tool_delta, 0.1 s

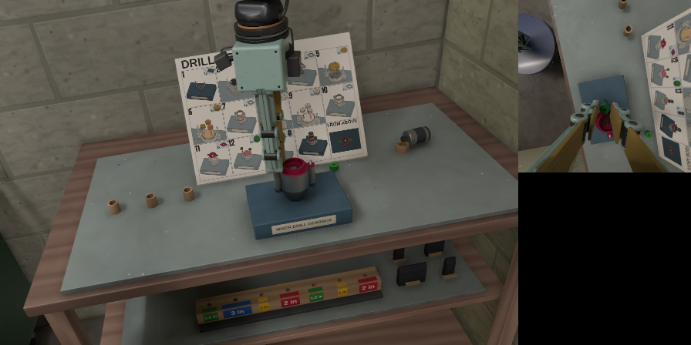R -20 477 752, 0 100 0, 18 0 98, 27. Camera 637, -6 56 82, 99 11 0

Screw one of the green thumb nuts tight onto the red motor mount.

R500500500500500476485
